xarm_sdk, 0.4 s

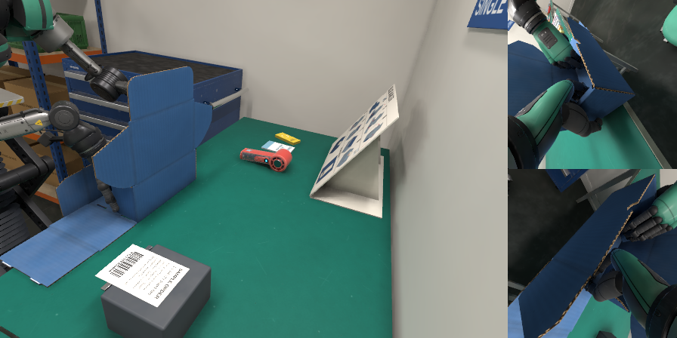R 530 2 822, 41 -35 -84, 11 93 -34, 9, tips 17 34 123, 21 48 125, 11 68 126, -12 47 122, -28 49 110. L 534 206 834, 36 6 -93, -2 100 6, 51, tips 15 -23 123, 21 -92 126, 5 -84 125, -12 -91 121, -27 -87 109. Base. Camera 981 -408 1244, -28 83 -48, 92 37 9
right.set_servo_cartesian([530.0, 2.4, 822.1, -158.1, 25.2, -177.2])
right.set_gripper_position(77)
right.move_thumb(17.3, 34.1, 123.4)
right.move_index(20.7, 47.6, 124.8)
right.move_middle(11.3, 68.1, 126.4)
right.move_ring(-12.3, 46.6, 121.9)
right.move_little(-27.9, 48.6, 109.6)
left.set_servo_cartesian([534.0, 206.0, 834.4, 176.4, 21.1, 179.8])
left.set_gripper_position(449)
left.move_thumb(15.5, -22.5, 123.5)
left.move_index(20.6, -92.2, 125.6)
left.move_middle(4.5, -84.4, 125.1)
left.move_ring(-12.2, -90.7, 121.4)
left.move_little(-27.0, -87.1, 109.1)
base.move(0.0, 0.0, 0.0)

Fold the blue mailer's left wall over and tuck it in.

right.set_servo_cartesian([529.9, -2.5, 810.8, -156.5, 24.2, -177.0])
right.set_gripper_position(0)
right.move_thumb(20.3, 60.2, 112.4)
right.move_index(18.8, 30.3, 116.3)
right.move_middle(14.4, 82.5, 130.5)
right.move_ring(-12.3, 47.0, 121.8)
right.move_little(-27.9, 49.1, 109.6)
left.set_servo_cartesian([536.4, 206.5, 830.8, 178.5, 21.2, 180.0])
left.set_gripper_position(388)
left.move_thumb(15.5, -26.0, 123.9)
left.move_index(20.6, -89.1, 126.6)
left.move_middle(4.4, -79.4, 125.1)
left.move_ring(-12.2, -89.7, 121.4)
left.move_little(-27.9, -84.6, 109.1)
